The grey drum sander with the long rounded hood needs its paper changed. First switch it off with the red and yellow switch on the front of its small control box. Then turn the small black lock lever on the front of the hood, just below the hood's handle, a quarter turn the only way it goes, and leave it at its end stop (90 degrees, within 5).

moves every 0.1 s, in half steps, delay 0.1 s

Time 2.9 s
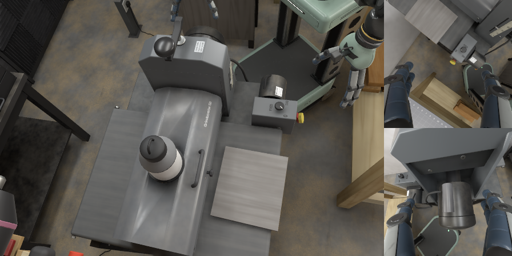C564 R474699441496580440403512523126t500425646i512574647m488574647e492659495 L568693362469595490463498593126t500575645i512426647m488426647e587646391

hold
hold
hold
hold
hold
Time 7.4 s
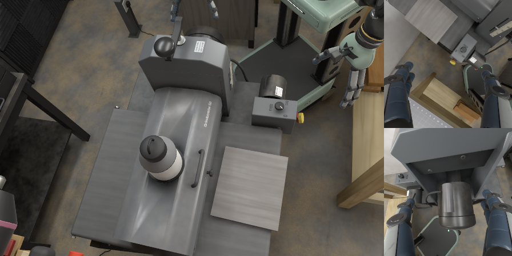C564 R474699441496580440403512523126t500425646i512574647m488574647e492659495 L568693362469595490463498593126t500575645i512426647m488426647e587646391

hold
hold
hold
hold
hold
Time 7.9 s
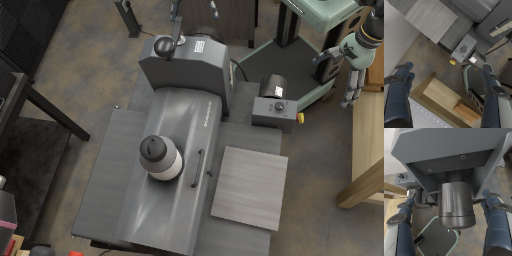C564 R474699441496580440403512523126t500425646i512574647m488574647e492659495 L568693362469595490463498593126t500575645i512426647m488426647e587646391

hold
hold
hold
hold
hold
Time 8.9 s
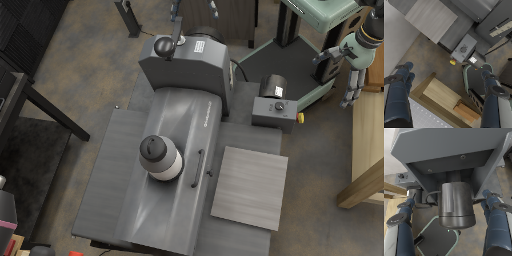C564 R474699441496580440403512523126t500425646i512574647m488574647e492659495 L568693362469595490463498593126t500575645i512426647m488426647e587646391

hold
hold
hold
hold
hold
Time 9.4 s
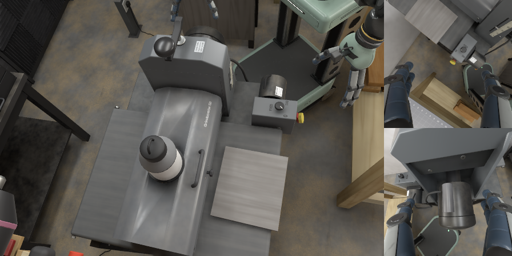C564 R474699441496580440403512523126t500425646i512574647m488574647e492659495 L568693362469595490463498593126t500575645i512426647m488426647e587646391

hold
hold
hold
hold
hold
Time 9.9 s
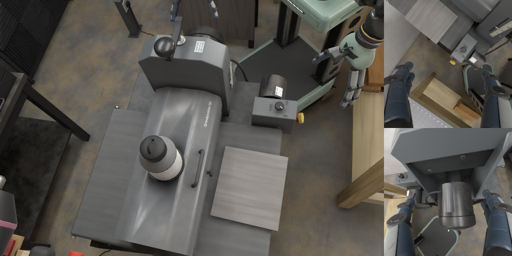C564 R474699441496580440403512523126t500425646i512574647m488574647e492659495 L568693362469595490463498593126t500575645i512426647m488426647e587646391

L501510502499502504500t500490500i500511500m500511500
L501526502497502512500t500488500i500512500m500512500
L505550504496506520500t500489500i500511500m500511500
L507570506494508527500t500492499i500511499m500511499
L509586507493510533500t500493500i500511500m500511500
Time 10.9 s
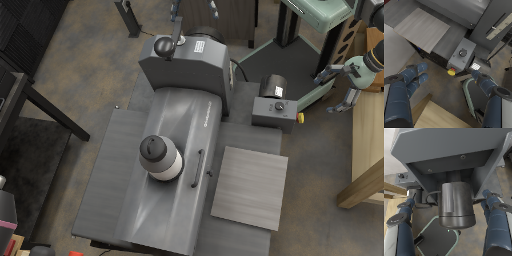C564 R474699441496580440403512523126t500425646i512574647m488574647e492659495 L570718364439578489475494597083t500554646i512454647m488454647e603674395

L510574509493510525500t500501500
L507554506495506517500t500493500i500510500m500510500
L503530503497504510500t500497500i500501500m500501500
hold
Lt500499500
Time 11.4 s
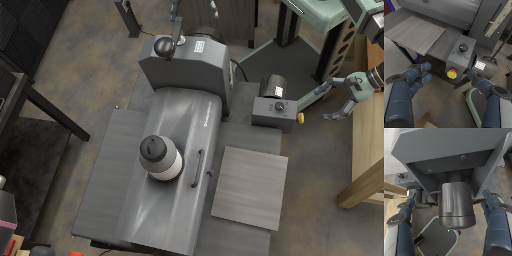C564 R474699441496580440403512523126t500425646i512574647m488574647e492659495 L572734365424565490483495598068t500545646i512460647m488460647e611693395

hold
hold
hold
hold
L498496501
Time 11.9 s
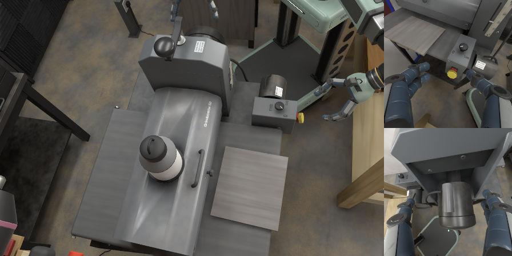C564 R474699441496580440403512523126t500425646i512574647m488574647e492659495 L572734365424565490483495598070t500544646i512457647m488457647e611693395

hold
L498496501
hold
hold
hold
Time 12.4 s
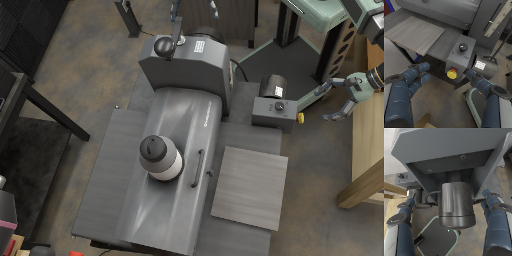C564 R474699441496580440403512523126t500425646i512574647m488574647e492659495 L572734365425565490483495598070t500544646i512457647m488457647e611693395

hold
hold
hold
hold
hold
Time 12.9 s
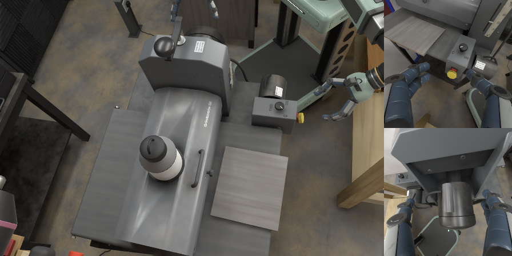C564 R474699441496580440403512523126t500425646i512574647m488574647e492659495 L572734365424565490483495598070t500544646i512457647m488457647e611693395

hold
hold
hold
hold
hold
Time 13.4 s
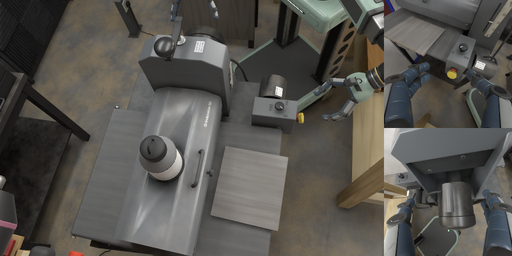C564 R474699441496580440403512523126t500425646i512574647m488574647e492659495 L572734365424565490483495598070t500544646i512457647m488457647e611693395

hold
hold
hold
hold
hold
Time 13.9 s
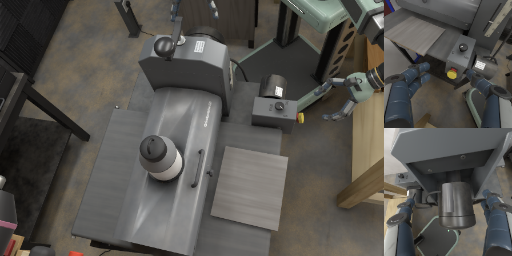C564 R474699441496580440403512523126t500425646i512574647m488574647e492659495 L572734365424565490483495598070t500544646i512457647m488457647e611693395

L492512498
L484528491
L477544487
L471554484
L469558483
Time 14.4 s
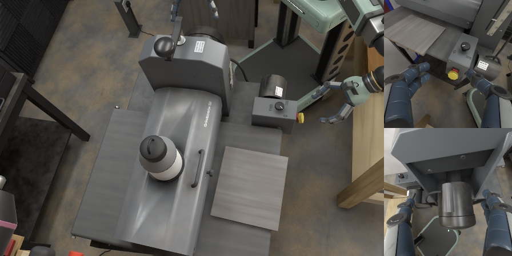C564 R474699441496580440403512523126t500425646i512574647m488574647e492659495 L570738364424565491483495598070t500544646i512457647m488457647e609696394

L469560483500498500500
L469560483
L473558484
L480552488
L489544495
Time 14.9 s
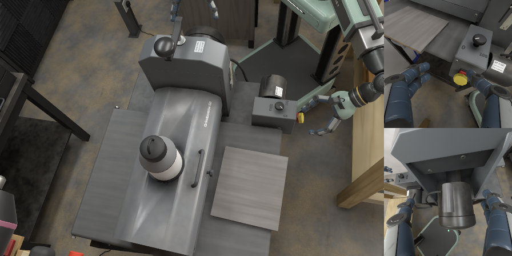C564 R474699441496580440403512523126t500425646i512574647m488574647e492659495 L563752360424565490483495598070t500544646i512457647m488457647e604707390

L501536498
L509528498
L513524498
L514522496
L507518498t500501500
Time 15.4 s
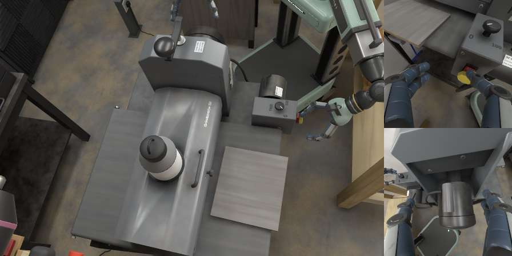C564 R474699441496580440403512523126t500425646i512574647m488574647e492659495 L564759359424564490483494598069t500543645i512457647m488457647e605714389

L499512498
L494506500
hold
Lt500502501
hold
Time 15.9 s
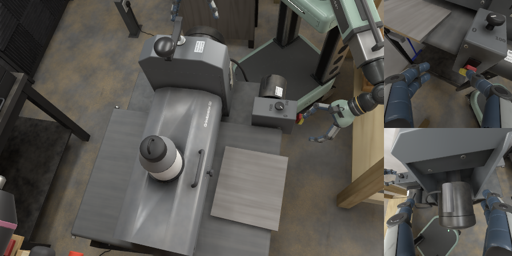C564 R474699441496580440403512523126t500425646i512574647m488574647e492659495 L565761359424564491483494598069t500543645i512457647m488457647e607715388

hold
L493490494496500499500t500497501i500504500m500504500
L494470486495502503500t500495500i500505500m500505500
L485442471492504506500t500495500i500505500m500505500
L479420459491506508500t500495500i500505500m500505500
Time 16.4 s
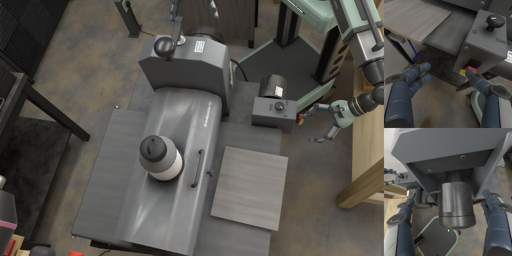C564 R473699441496580440403512523126t500425646i512574647m488574647e491659495 L565758357423563491484495599063t500540646i512461647m488461647e606712386

L459416447491508510500t500497500i500503500m500503500
L437420443490508512500t500489498i500509499m500509499
L419432440492508512500t500495499i500504499m500504499
L408442443493508510500t500501500i500499500m500499500
L402454443493508510500i500497501m500497501
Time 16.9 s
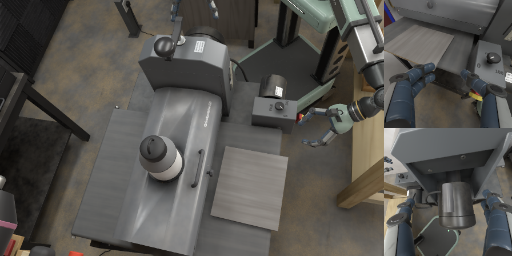C564 R474699441496580440403512523126t500425646i512574647m488574647e492659495 L555743346419558492490500599046t500532645i512468646m488468646e601704376

L397460446491506510500
L394468447491506510500i500499500m500499500
L392474448493506510500
L390480450493506510500
L389486452493506510500
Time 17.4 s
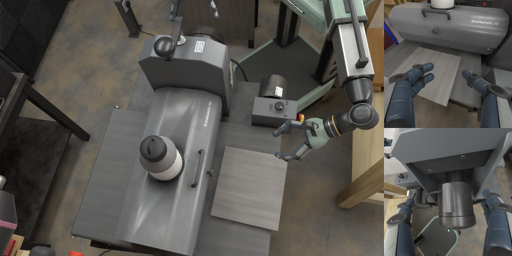C564 R474699441496580440403512523126t500425646i512574647m488574647e492659495 L529734332414550494496505600054t500536645i512465647m488465647e581700360

L388492454491506510500
L388498454491506510500
L390504456493506510500
L396508458493506510500
L416510468493506509500
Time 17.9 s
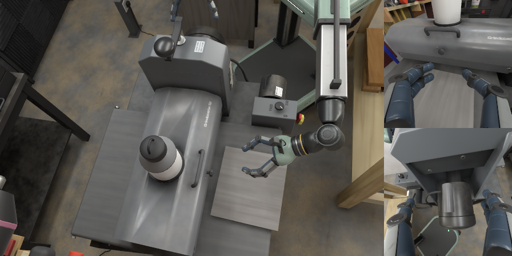C564 R474699441496580440403512523126t500425646i512574647m488574647e492659495 L506733322410544496500510599054t500536645i512465646m488465646e565703350

L440510479494504507500
L467506491
L487502496
hold
hold
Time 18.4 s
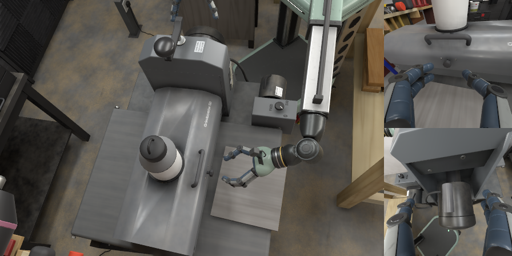C564 R474699441496580440403512523126t500425646i512574647m488574647e492659495 L494735317408540497503514599054t500536645i512465646m488465646e555707344

hold
hold
hold
hold
hold
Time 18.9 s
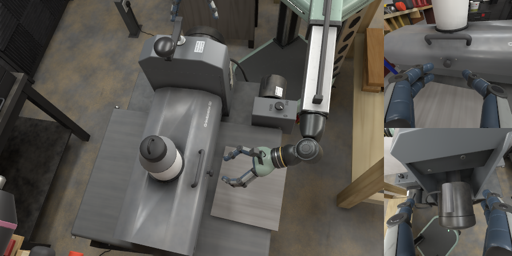C564 R474699441496580440403512523126t500425646i512574647m488574647e492659495 L494735317408540497503514599054t500536645i512465646m488465646e555707344

L487504501500502500500t500497500i500503500m500503500
L473510501t500495500i500505500m500505500
L458518501
L452520501t500495500i500505500m500505500
R499498502 L456516500498500499500t500495500i500505500m500505500
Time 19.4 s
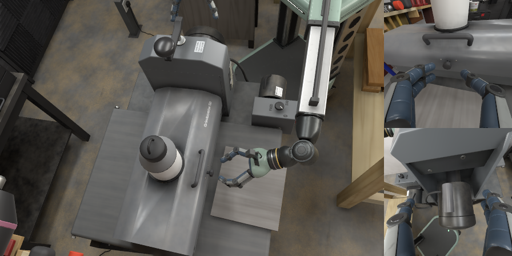C564 R474699441496580440403512523126t500425646i512574647m488574647e492659495 L489737317408540498504514599045t500532645i512469647m488469647e550710343

L465512498t500495500i500505500m500505500
L475508499t500495500i500505500m500505500
L481506501t500495500i500505500m500505500
L489504501t500495500i500505500m500505500
Lt500495500i500505500m500505500
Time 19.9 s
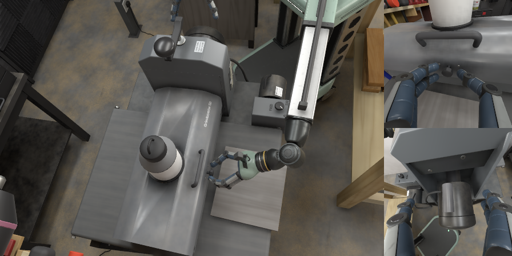C564 R474699441496580440403512523126t500425646i512574647m488574647e492659495 L482740317408540498504515599030t500524645i512476647m488476647e545712342

L498500501t500495500i500505500m500505500
L498498501t500495500i500505500m500505500
L496498501t500495500i500505500m500505500
L496500501t500498500i500505500m500505500
Lt500501500i500505500m500499500
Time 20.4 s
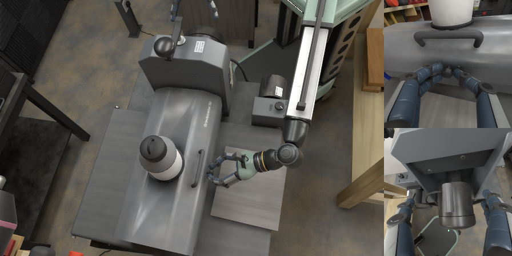C564 R474699441496580440403512523126t500425646i512574647m488574647e492659495 L482740317408540498504515599018t500518646i512483647m488482647e545712342

Lt500499500i500501500m500501500
Lt500490496i500506497m500508497
Lt500481492i500512494m500515494
Lt500476488i500517492m500519492
L498498501t500483493i500512495m500514495
L498498501491502502500t500485494i500511496m500512496
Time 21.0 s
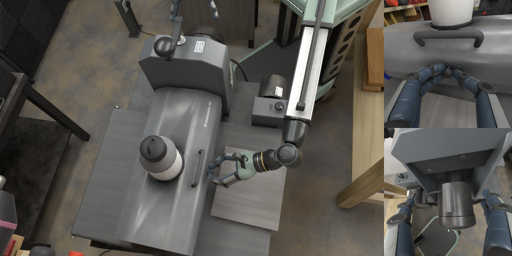C564 R474699441496580440403512523126t500425646i512574647m488574647e492659495 L481741317408540498504515599014t500516645i512486646m488484646e544712342

L496498501482504503500
L495500503471506506500t500483493i500512496m500514495
L495500503463508506500t500481492i500514495m500515494
L495500503457508506500t500479490i500516493m500517493
L493500502455508506500t500478490i500517493m500518493
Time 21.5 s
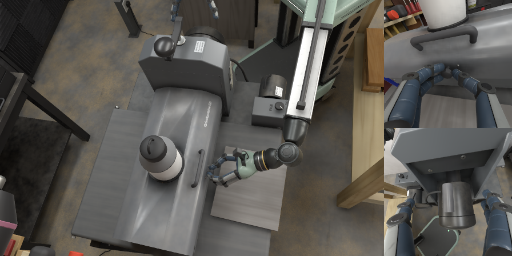C564 R474699441496580440403512523126t500425646i512574647m488574647e492659495 L481741317407536494507533594014t500516645i512485646m488484646e545714344

L495500503454508508500
L495500503456508508500m500517493
L496500501457508506500
L496500501455508506500
L496500501455508506500
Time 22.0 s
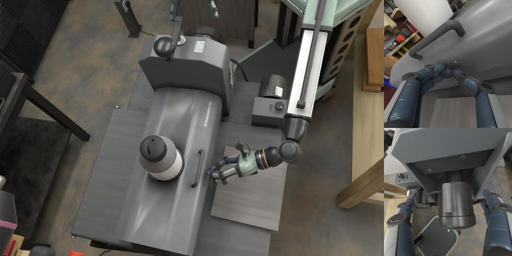C564 R474699441496580440403512523126t500425646i512574647m488574647e492659495 L481741317405527488510565575013t500516645i512486646m488485646e546719348

L496500501455508506500
L496500501455508504500
L496500501455508504500
L496500501453508503500
L496500501453508503500
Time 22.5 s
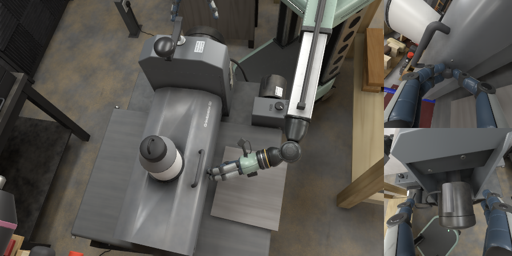C564 R474699441496580440403512523126t500425646i512574647m488574647e492659495 L481741317403519486510587548013t500517645i512486645m488486645e547723349

L496500501453506503500t500477489i500515495m500514495
L496500501455506504500
L496500501455506504500
L496500501454506501500
L496500501454506501500
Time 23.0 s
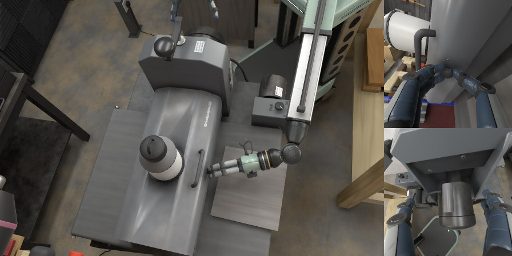C564 R474699441496580440403512523126t500425646i512574647m488574647e492659495 L481741317402511485508598519013t500517645i512486645m488486645e548727349

L496500501454506501500
L496500501453504503500
L496500501453504503500
L496500501454504501500
L496500501454504501500
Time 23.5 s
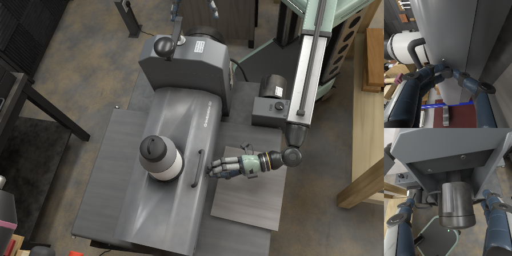C564 R474699441496580440403512523126t500425646i512574647m488574647e492659495 L481742317401503487505598481013t500517645i512486645m488487645e548732348

L496498501460502501500
L496498501466502501500
hold
Lt500476488i500517493m500511496
L495498503494500498500
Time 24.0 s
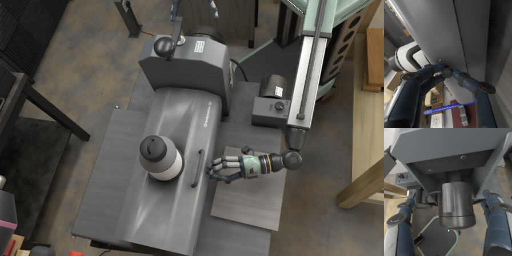C564 R474699441496580440403512523126t500425646i512574647m488574647e492659495 L482742316401499488504592461013t500516645i512485646m488488645e548734347

L495498503496500499500
hold
Lt500482492i500513495m500508497
L497498503t500494498i500505499m500503499
L501498502t500501500i500499500m500499500
L511498499t500503500i500497500m500497500
L524498496t500505500i500495500m500495500
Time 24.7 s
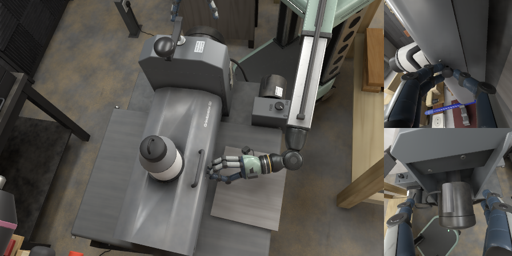C564 R474699441496580440403512523126t500425646i512574647m488574647e492659495 L482742316401499488504591460016t500518646i512484646m488486645e549734347

L540496493503500497500t500517500i500483500m500482501
L553490490507500491500t500527500i500472500m500472501
L564480487513500483500m500475501
L571474485519500476500m500484500
L576470482523500471500i500495500
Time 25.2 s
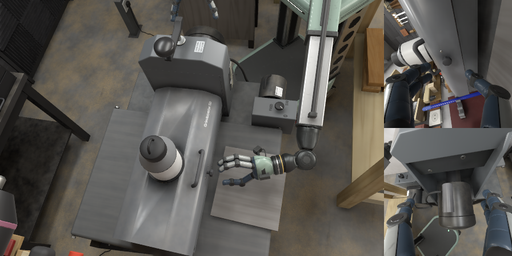C564 R474699441496580440403512523126t500425646i512574647m488574647e492659495 L492740314401506488510593464069t500544646i512458647m488459647e556731345

L571472483523500471500
L560476486519500476500
L542480491514500481500
L522488496
L509494498
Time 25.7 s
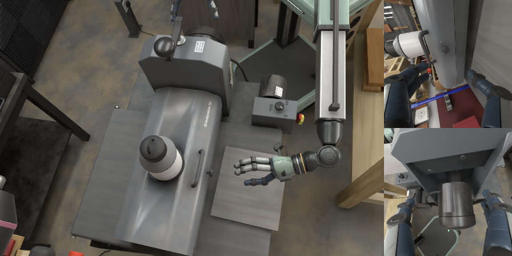C564 R474699441496580440403512523126t500425646i512574647m488574647e492659495 L506735311404526490528594479075t500547645i512455647m488455647e568714341

L502498501
hold
hold
hold
hold
